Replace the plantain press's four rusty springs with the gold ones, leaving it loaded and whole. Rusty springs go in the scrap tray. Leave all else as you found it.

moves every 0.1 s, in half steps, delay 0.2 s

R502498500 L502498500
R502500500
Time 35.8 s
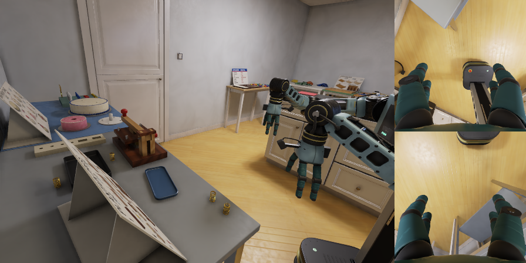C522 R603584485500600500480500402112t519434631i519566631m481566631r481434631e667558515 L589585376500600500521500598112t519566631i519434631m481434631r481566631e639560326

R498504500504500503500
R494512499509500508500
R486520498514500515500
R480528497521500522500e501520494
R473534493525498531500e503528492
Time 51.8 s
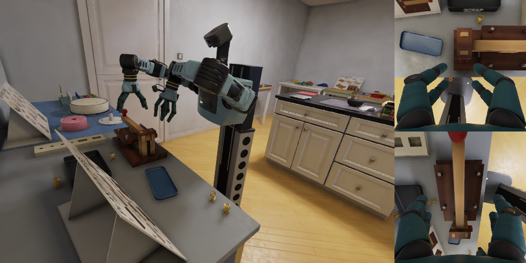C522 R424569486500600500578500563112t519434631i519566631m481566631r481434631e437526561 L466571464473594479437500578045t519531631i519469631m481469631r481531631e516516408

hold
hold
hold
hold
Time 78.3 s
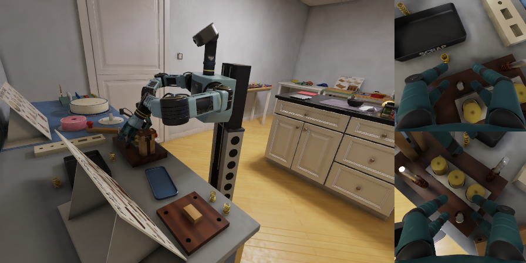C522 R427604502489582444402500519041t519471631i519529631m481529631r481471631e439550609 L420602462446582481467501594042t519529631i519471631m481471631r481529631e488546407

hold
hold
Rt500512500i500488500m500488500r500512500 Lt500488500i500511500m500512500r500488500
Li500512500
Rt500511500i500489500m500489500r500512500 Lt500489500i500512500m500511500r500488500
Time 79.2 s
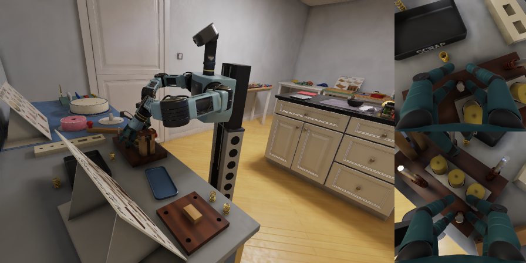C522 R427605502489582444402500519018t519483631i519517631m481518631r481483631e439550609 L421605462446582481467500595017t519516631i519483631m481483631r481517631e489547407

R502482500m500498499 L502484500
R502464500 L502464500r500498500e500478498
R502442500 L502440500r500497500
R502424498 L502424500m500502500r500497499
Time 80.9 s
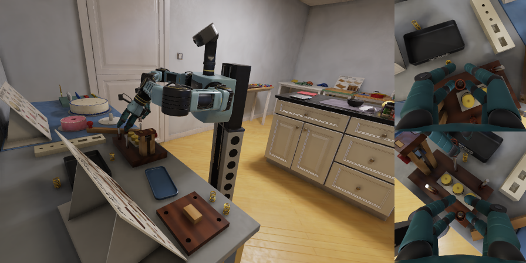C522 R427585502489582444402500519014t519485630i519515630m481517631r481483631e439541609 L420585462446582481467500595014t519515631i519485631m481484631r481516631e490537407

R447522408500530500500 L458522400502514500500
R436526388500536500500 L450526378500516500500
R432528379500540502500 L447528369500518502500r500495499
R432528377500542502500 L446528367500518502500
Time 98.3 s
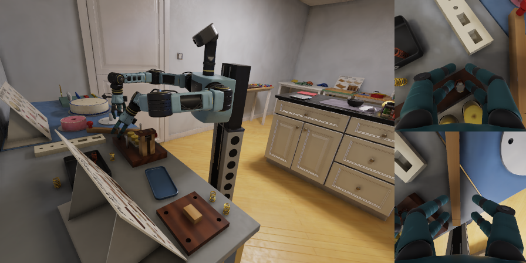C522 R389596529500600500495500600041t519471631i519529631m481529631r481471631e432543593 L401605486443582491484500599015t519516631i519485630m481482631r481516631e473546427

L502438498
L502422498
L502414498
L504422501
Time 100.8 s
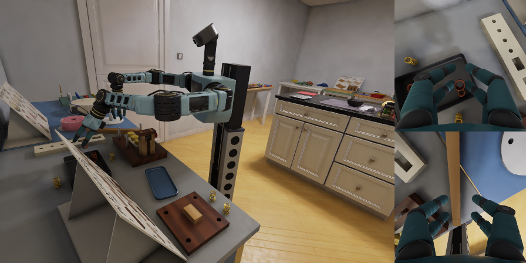C522 R389596529500600500495500600041t519471631i519529631m481529631r481471631e432543593 L381596436446582483470500595015t519516631i519485630m481482631r481516631e481544414

L492574474
L499560492e494522511
L502540498
hold
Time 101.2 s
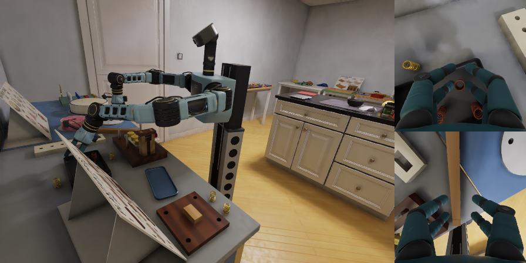C522 R389596529500600500495500600041t519471631i519529631m481529631r481471631e432543593 L378608428446582481467500594015t519516631i519485630m481482631r481516631e481550415

hold
L502500502
hold
hold
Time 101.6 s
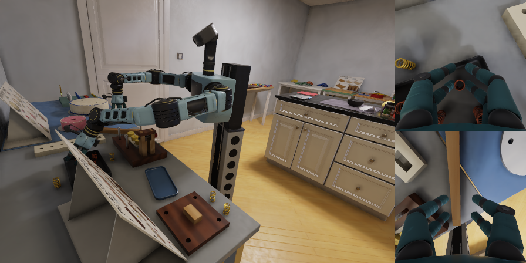C522 R389596529500600500495500600041t519471631i519529631m481529631r481471631e432543593 L378612428446582481467500594015t519516631i519485630m481482631r481516631e480551416

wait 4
L504498501
hold
hold
hold
Lt500501500i500499501m500500499r500499500
Lt500505500i500495501m500496500r500504500
Lt500509500i500490500m500492500r500509500
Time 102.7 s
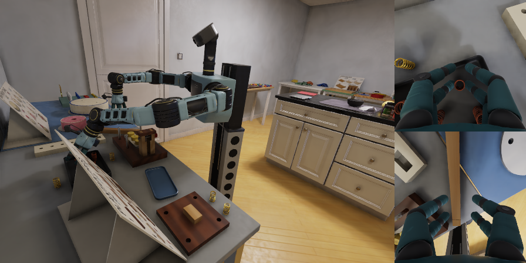C522 R389596529500600500495500600041t519471631i519529631m481529631r481471631e432543593 L378612428446582481467500594015t519516631i519485630m481482631r481516631e480551416

Lt500510500i500489500m500492500r500511500
Li500492500m500494500
hold
hold
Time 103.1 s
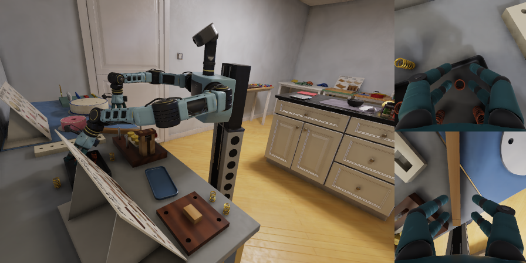C522 R389596529500600500495500600041t519471631i519529631m481529631r481471631e432543593 L378612428446582481467500594034t519525631i519476631m481475631r481524631e480551416

hold
L502488500
L502472500
L504452490500498500500
L503438472500496502500
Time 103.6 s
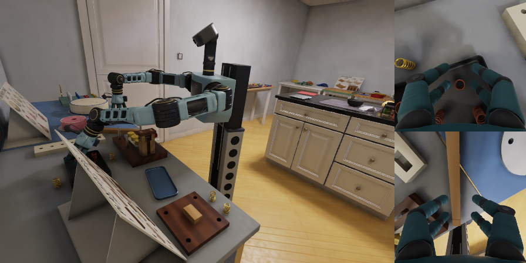C522 R389596529500600500495500600041t519471631i519529631m481529631r481471631e432543593 L378610428446582481467500594038t519527631i519473631m481473631r481527631e480550416

L504436444500492502500
L503448413499488504500
L505462389499484504500
L505472377497480506500
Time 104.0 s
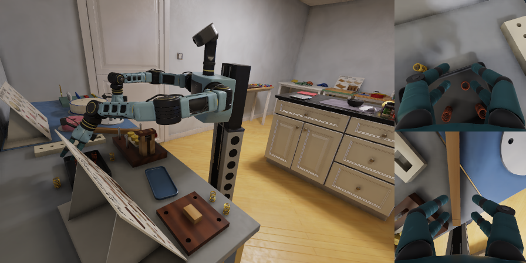C522 R389596529500600500495500600041t519471631i519529631m481529631r481471631e432543593 L378602422445581479465500594038t519527631i519473631m481473631r481527631e482547414

L506480381497480506500
L504492395497484506500
L504508419497488504500
L505524450
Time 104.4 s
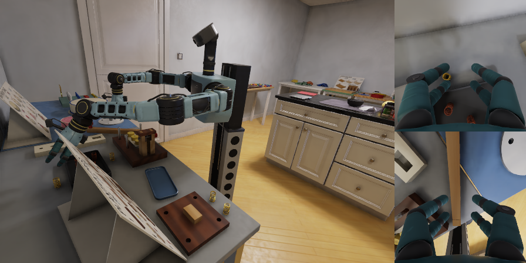C522 R389596529500600500495500600041t519471631i519529631m481529631r481471631e432543593 L379598403446580473455500589038t519527631i519473631m481473631r481527631e485546411

L504528476
L503520492500498502500
L502508498
hold
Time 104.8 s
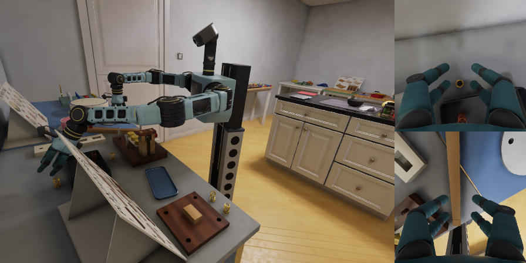C522 R389596529500600500495500600041t519471631i519529631m481529631r481471631e432543593 L379601394446579470452500588038t519527631i519473631m481473631r481527631e485548410

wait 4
L504508503
L504520503
L504540501
L504554501
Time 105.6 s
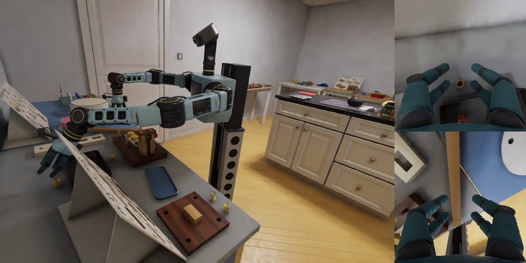C522 R389596529500600500495500600041t519471631i519529631m481529631r481471631e432543593 L379602394446579470451500587038t519527631i519473631m481473631r481527631e485548410

L504554499
L504544501
L504526501
hold
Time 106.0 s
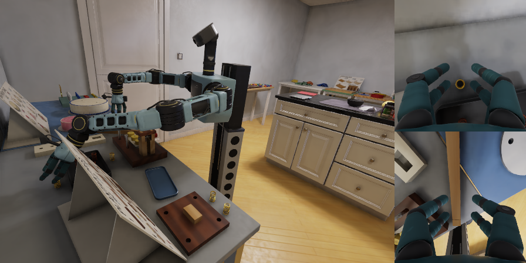C522 R389596529500600500495500600041t519471631i519529631m481529631r481471631e432543593 L379610394446579470451500587038t519527631i519473631m481473631r481527631e485552411

hold
hold
hold
Lt500488500i500511500m500511500r500489500
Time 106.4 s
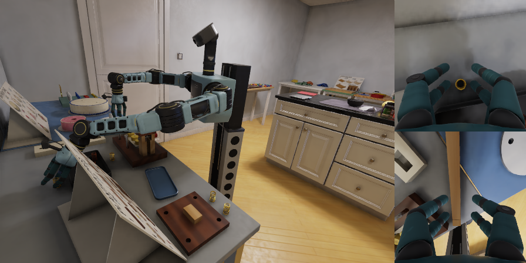C522 R389596529500600500495500600041t519471631i519529631m481529631r481471631e432543593 L379613394446579470451500587038t519527631i519473631m481473631r481527631e484553412

hold
Lt500495500i500505500m500505500r500495500
Lt500499499i500503499m500503499r500497499
Lt500498500i500503500m500503500r500497500
Lt500498500i500502500m500502500r500498500
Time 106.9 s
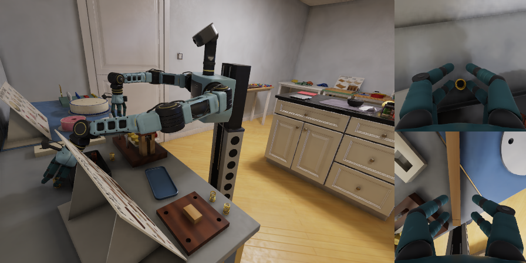C522 R389596529500600500495500600041t519471631i519529631m481529631r481471631e432543593 L379613394446579470451500587019t519517631i519482631m481482631r481519631e484553412

hold
Lt500499500i500501500m500502500r500499500
hold
Lt500499500i500501500
L504492503t500499500i500501500r500498500
L504482503
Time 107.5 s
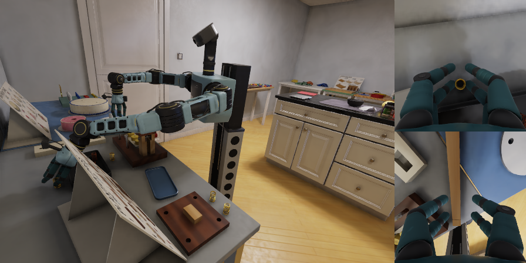C522 R389596529500600500495500600041t519471631i519529631m481529631r481471631e432543593 L379613394446579470451500587015t519516631i519484631m481484631r481517631e484553412

L502462500
L502440500m500501500r500498500
L502432500
L504440501r500497500
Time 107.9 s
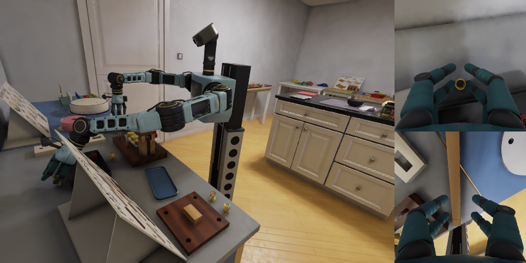C522 R389596529500600500495500600041t519471631i519529631m481529631r481471631e432543593 L379610394446578470451500587014t519515631i519485631m481484631r481517631e485552411

L504456501m500502500
Lt500501500
Lm500503499
Lr500497499
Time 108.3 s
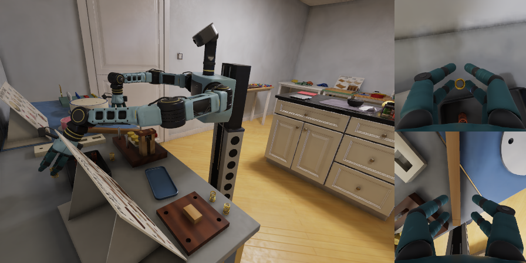C522 R389596529500600500495500600041t519471631i519529631m481529631r481471631e432543593 L379600394446578470451500587014t519515631i519485631m481483632r481516632e486548410

hold
Lm500503499
L503498505m500504499
L507494519500502500500
L511488540500504500500
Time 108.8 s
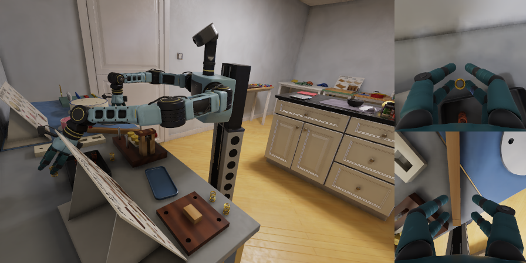C522 R389596529500600500495500600041t519471631i519529631m481529631r481471631e432543593 L379600394446579470451500587015t519516631i519485631m481483631r481516632e486548410

L522480573500508500500r500496499
L529474602500510500500
L533468625500514500500m500504498r500496498e508478491
L536466634500514500500m500505498e502476498
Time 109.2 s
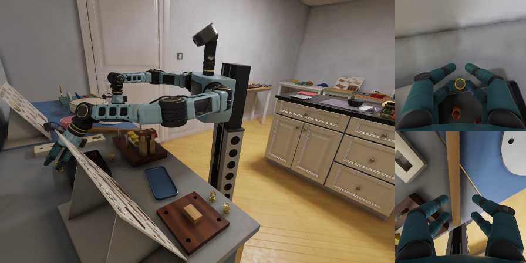C522 R389596529500600500495500600041t519471631i519529631m481529631r481471631e432543593 L382598404445578472454500589015t519516631i519485631m481484631r481516632e488546408

L537466638500516498500
L537468638500516498500
L537466638500516498500
L537466640500516498500m500505499
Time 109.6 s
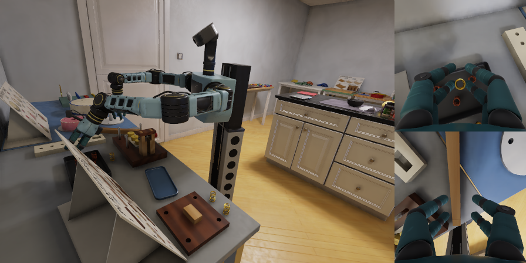C522 R389596529500600500495500600041t519471631i519529631m481529631r481471631e432543593 L386593423443578476461500592015t519516631i519485631m481484631r481516631e489543407

L537466640500516498500r500495499
L537466638500516500500
L537466638502516500500
L537466638502516500500
